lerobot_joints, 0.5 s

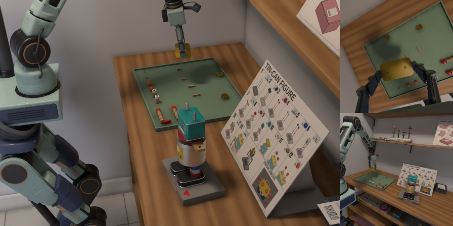R joints -19 31 0 94 3 45 26, 566 196 164, 16 10 -98, -14 -98 -12, 99. Torso joints 345. Base. Camera 222 -1551 1012, 14 83 -54, 98 -18 -4
{"j1.pos": -18.8, "j2.pos": 30.9, "j3.pos": 0.3, "j4.pos": 94.0, "j5.pos": 3.0, "j6.pos": 44.9, "j7.pos": 25.5, "grip.pos": 72, "t1.pos": 344.9, "forward.pos": 0.0, "left.pos": 0.0, "turn_left.pos": 0.0}

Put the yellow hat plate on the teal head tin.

{"j1.pos": -7.2, "j2.pos": 20.9, "j3.pos": -0.1, "j4.pos": 100.1, "j5.pos": 5.0, "j6.pos": 49.8, "j7.pos": 11.1, "grip.pos": 65, "t1.pos": 344.9, "forward.pos": -0.1, "left.pos": 0.1, "turn_left.pos": 0.0}
